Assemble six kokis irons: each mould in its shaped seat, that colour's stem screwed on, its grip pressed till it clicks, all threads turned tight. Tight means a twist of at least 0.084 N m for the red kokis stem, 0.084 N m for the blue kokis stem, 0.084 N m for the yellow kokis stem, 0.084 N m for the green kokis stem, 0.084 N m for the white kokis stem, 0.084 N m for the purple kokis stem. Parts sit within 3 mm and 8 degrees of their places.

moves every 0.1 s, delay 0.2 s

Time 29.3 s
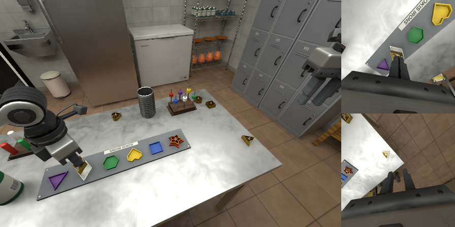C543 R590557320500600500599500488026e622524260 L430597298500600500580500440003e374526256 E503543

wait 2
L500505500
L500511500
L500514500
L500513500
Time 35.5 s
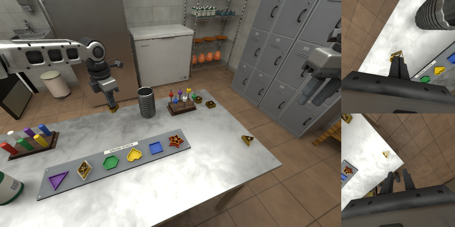C543 R590557320500600500599500488026e622524259 L440588355500600500574500433003e403521294 E503543

L526505456499469500500
L527507457499469500500
L527507457499468500500
L526507458500468499500e502494500
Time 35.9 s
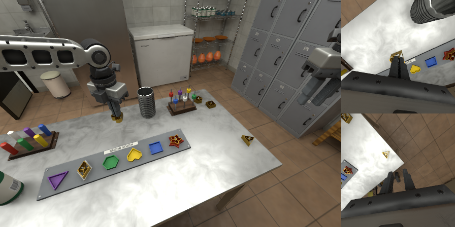C543 R590557320500600500599500488026e622524260 L451587338500600501596501471003e399516290 E503543

L525508460500468499500e504494502
L520511467500469500500e507498505
L515515475499470500500e507502506
L509515486499473499500e506504505
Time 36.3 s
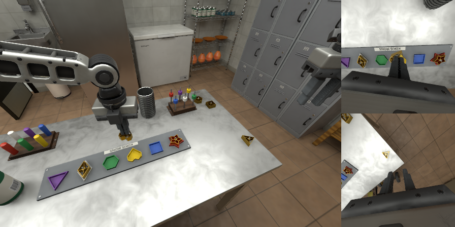C543 R590557320500600500599500488026e622524260 L463590320500600501599500517003e400514291 E503543

L504513494500479500500
L501507498500488500500
hold
hold
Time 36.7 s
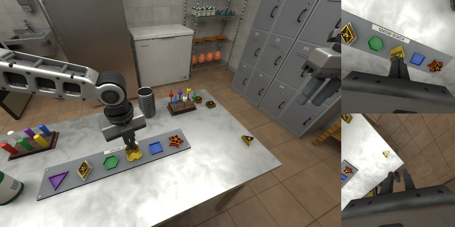C543 R590557320500600500599500488026e622524259 L467596313500600500585500553003e403516293 E503543

L500500501
L500501501
L500506500
L500511500
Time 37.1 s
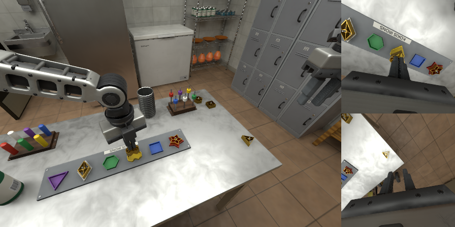C543 R590557320500600500599500488026e622524259 L467597312500600500583500556003e403516293 E503543

L500513500
L499512500
L499511500
L500509500
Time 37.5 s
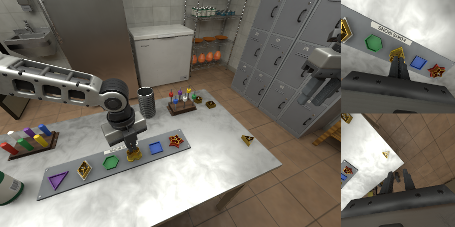C543 R590557320500600500599500488026e622524259 L467601312500600500583500556003e403518294 E503543

L501506500
L500504500
hold
hold
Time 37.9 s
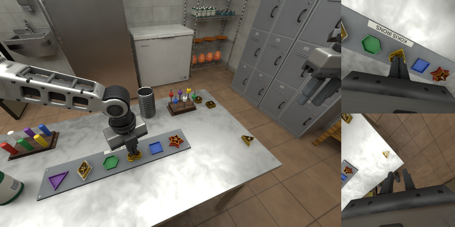C543 R590557320500600500599500488026e622524259 L467605312500600500583500556003e404520294 E503543

L500501500500500500517
hold
hold
hold
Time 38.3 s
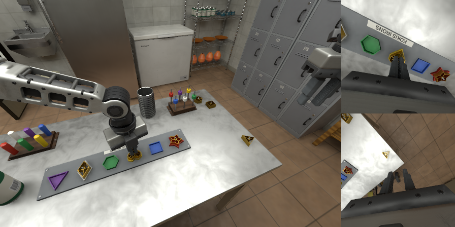C543 R590557320500600500599500488026e622524260 L467605312500600500583500556005e404520295 E503543

R498504501 L500495500
R495511503 L499487500
R491520505 L496477499
R487530507 L490469496e487483487
